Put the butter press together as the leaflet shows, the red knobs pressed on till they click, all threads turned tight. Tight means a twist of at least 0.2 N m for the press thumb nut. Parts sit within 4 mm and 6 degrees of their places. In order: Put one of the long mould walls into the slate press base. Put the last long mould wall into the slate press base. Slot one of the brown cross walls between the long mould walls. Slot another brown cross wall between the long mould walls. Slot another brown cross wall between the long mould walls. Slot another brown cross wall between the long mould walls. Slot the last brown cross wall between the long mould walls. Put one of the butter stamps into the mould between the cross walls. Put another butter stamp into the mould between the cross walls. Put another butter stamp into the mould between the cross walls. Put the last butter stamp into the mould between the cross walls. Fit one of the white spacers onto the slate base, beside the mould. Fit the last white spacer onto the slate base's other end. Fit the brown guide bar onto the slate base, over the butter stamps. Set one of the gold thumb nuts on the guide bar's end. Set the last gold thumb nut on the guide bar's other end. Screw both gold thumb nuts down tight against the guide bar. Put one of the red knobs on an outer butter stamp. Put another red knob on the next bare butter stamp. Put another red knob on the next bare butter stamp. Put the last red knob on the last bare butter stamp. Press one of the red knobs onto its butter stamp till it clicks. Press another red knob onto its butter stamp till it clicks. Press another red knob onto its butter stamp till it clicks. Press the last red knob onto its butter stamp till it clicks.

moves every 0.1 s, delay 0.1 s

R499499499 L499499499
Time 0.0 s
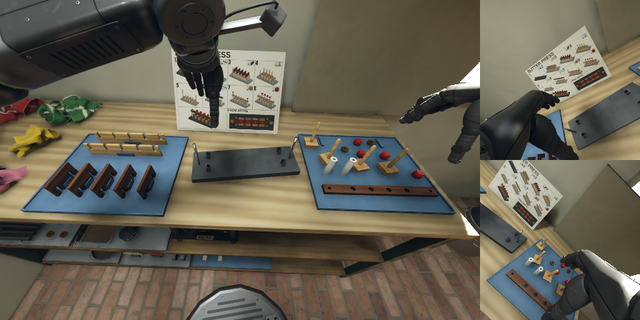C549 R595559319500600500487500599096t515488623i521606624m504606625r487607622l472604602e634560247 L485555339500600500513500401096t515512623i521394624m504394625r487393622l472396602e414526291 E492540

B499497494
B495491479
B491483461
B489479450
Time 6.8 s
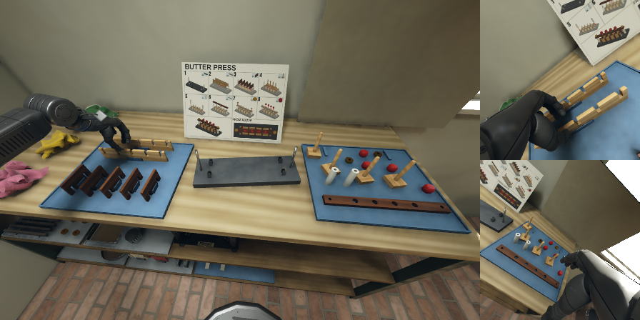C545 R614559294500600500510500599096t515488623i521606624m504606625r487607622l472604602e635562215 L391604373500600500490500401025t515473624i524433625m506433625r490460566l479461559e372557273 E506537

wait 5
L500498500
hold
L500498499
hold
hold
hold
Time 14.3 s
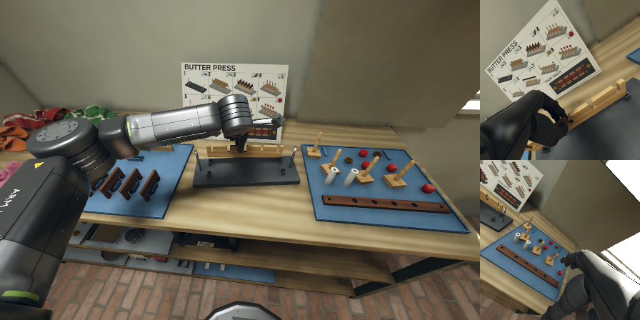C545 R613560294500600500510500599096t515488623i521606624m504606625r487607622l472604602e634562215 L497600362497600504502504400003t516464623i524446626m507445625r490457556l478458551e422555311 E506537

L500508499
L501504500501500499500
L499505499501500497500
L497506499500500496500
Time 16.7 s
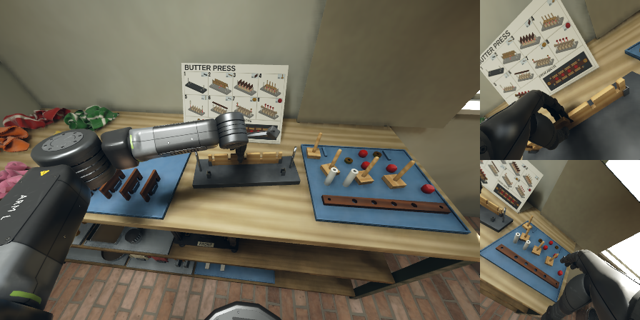C545 R614560294500600500510500599096t515488623i521606624m504606625r487607622l472604602e634562215 L497609363502600505503505400022t516472624i524436626m507435625r490458557l478459552e420560311 E506537

Lr500501507l501501506
L499490499t499500501r500501505l500501504
L499477499l500501504
L490467502e493482499
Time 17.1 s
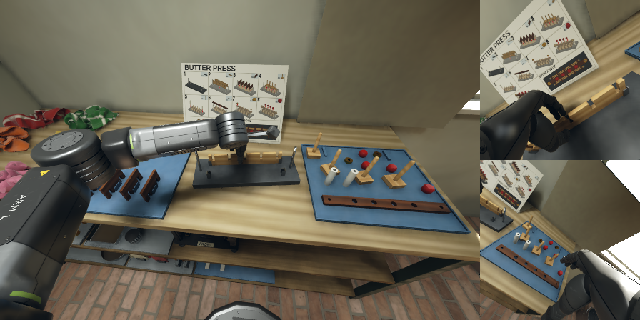C545 R614560294500600500510500599096t515488623i521606624m504606625r487607622l472604602e634562215 L497606362502600505503505400026t515474624i524433626m507433625r490460565l479461558e420558311 E506537

L476465505r500500501e482481495
L462470509e472485491
L453480510e466492487
L448489512499502500500e463497484
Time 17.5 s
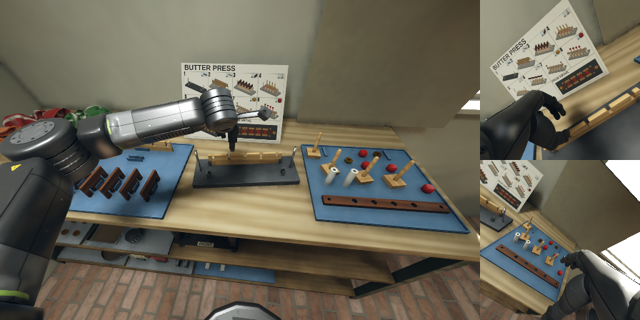C545 R613560294500600500510500599096t515488623i521606624m504606625r487607622l472604602e634562215 L486594365502600505503505400026t515474625i524433626m507433625r490460566l478461559e410552307 E506537

L447493513499503500500e464499482
L447495512499503500500e467500481
L447497512499502501500e469500480
L447498512499502501500e473501481
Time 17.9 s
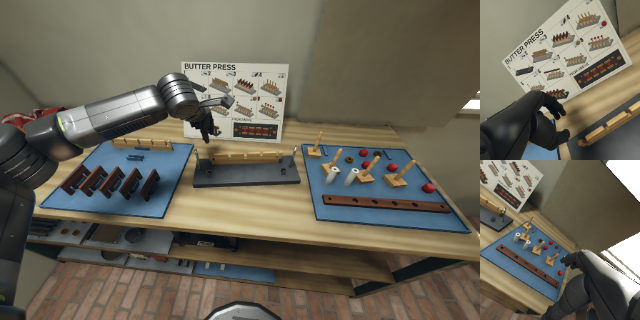C546 R614559294500600500510500599096t515488623i521606624m504606625r487607622l472604602e634562215 L468591370502600504499504400026t515474625i524433626m507433625r490460566l478461559e399552301 E506537

L447499512e475502481
L446499512500502500500e477502481
L447499512500502500500e479502481
L445499513500502500500e482501483
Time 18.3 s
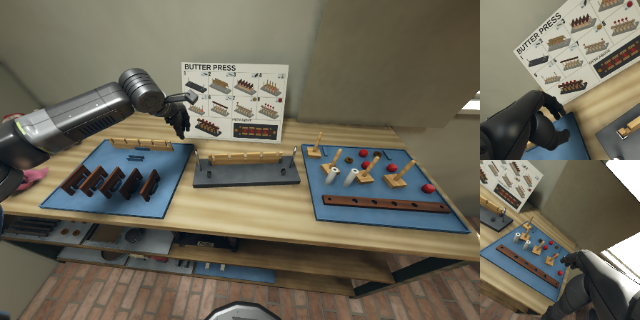C545 R614560294500600500510500599096t515488623i521606624m504606625r487607622l472604602e635562215 L444592376501600502496502400026t515474625i524433626m507433625r490460566l478461559e386553292 E506537

L447499512500502501500
L447499512499502501500
L447500512499502501500
L447501512500502500500
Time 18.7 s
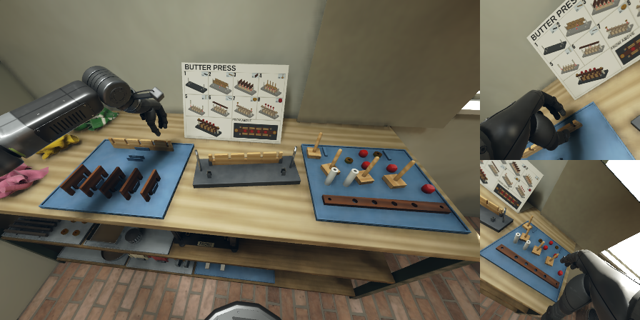C545 R614560294500600500510500599096t515488623i521606624m504606625r487607622l472604602e635562215 L422592381501600501493501400026t515474625i524433626m507433625r490460566l478461559e382553287 E506537

L447502512500503501500
L448504512
L449508512
L462517508500500500500e502504502
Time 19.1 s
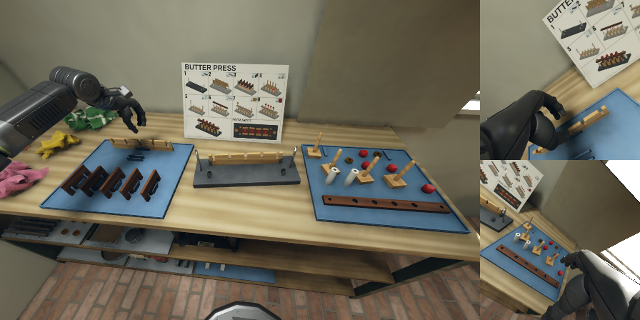C545 R614560294500600500510500599096t515488623i521606624m504606625r487607622l472604602e635562215 L403593386500600500490500401026t515474625i524433626m507433625r490460566l478461559e381555287 E506537

L480527504e501507501
L495525500
L500514499
L500503499
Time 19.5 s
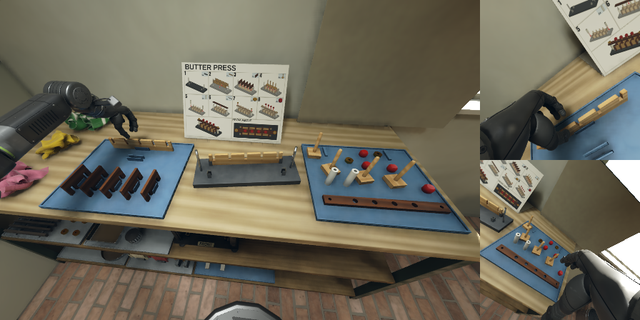C545 R614560294500600500510500599096t515488623i521606624m504606625r487607622l472604602e635562215 L393603388500600500490500401026t515474625i524433626m507433625r490460566l478461559e382558287 E506537

hold
hold
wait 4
L501498499
hold
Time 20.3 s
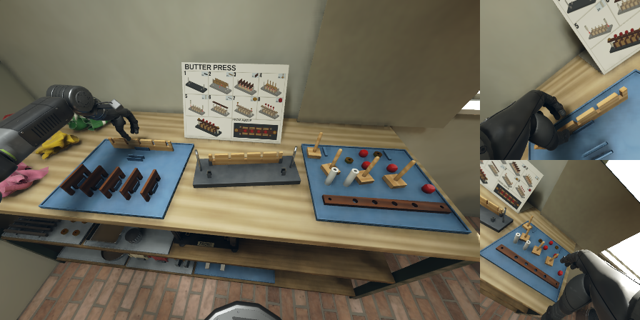C545 R614560294500600500510500599096t515488623i521606624m504606625r487607622l472604602e635562215 L393603388500600500490500401026t515474625i524433626m507433625r490460566l478461559e382558287 E506537

hold
L500501499
L501511499
L502521500500501500500t500496500i500504500m500503500
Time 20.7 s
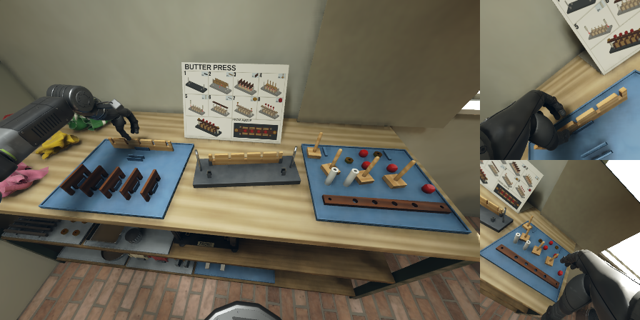C545 R614560294500600500510500599096t515488623i521606624m504606625r487607622l472604602e635562215 L393604388500600500490500400026t515474625i524433626m507433625r490460566l478461559e382558287 E506537

L502522500t500493500i500506500m500505500
L501515500500500500500i500506500
L500506499t500494500i500506500m500505500
Lt500494500i500506500m500505500
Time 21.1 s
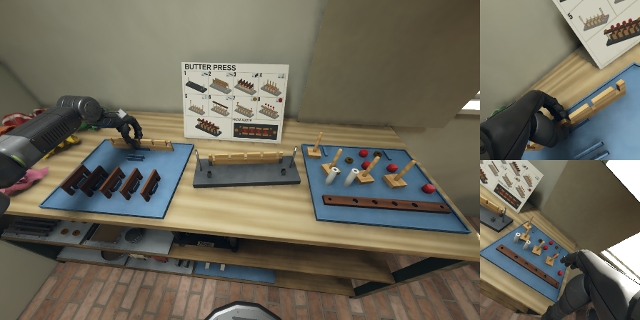C545 R614560294500600500510500599096t515488623i521606624m504606625r487607622l472604602e635562215 L394611389500600500489500401015t515468625i524438626m507437625r490460566l478461559e382561287 E506537

Lt500494499i500506499m500505500
L500499499t500494499i500507499m500505500
Lt500499499i500501499m500505500
Lm500503500
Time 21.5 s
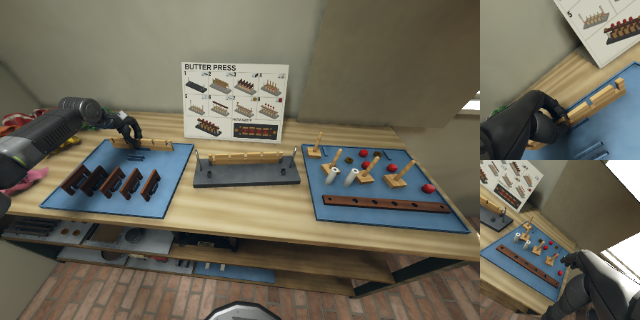C545 R614560294500600500510500599096t515488623i521606624m504606625r487607622l472604602e635562215 L394612389500600500490500401005t515463625i524444626m507443625r490460566l478461559e382561287 E506537

Lt501492498i499503499m499501499r500500499
Lt501486496i498506499m499503498r500500497l501499498
Lt502483495i498508498m499505497
Lm500507497r500500497l501500497
